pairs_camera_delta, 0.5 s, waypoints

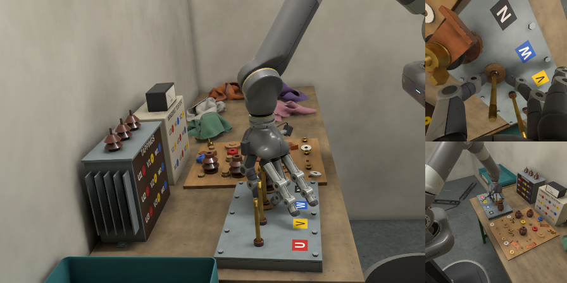R 130 127 1070, 9 94 34, 62 21 -75, 37, tips 0 -31 176, 30 120 161, 0 29 178, -30 119 162. Camera 573, -10 -93 -35

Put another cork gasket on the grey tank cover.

position x=-1 y=-96 z=-9 rotation rx=+0.2 ry=-1.1 rz=-0.5 grip=+5 thumb thumb_x=+0 thumb_y=-3 thumb_z=+0 index index_x=+0 index_y=+4 index_z=-4 middle middle_x=+0 middle_y=+3 middle_z=+0 ring ring_x=+0 ring_y=+7 ring_z=-6
